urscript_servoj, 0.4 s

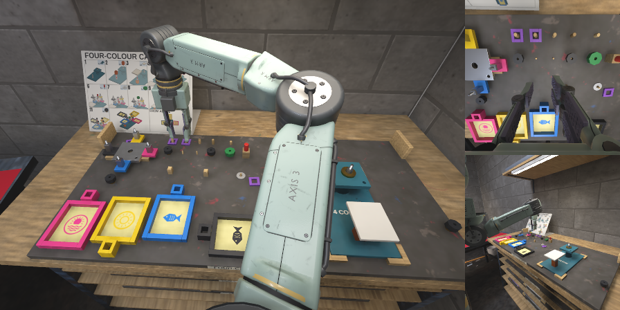R joints 21 110 -91 80 -70 93 58, 767 198 145, -1 0 -100, 1 -100 0, 33. Torso joints 618. Base. Camera 239 5 553, 73 5 -68, 7 -100 0
servoj([0.3731, 1.9284, -1.5884, 1.3923, -1.2133, 1.6231, 1.0179])
rq_move(184)
set_torso([0.618])
set_base([0.000, 0.000, 0.0000])

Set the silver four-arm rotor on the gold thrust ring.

servoj([0.0852, 1.8840, -1.6600, 1.1208, -1.2531, 1.6288, 1.0237])
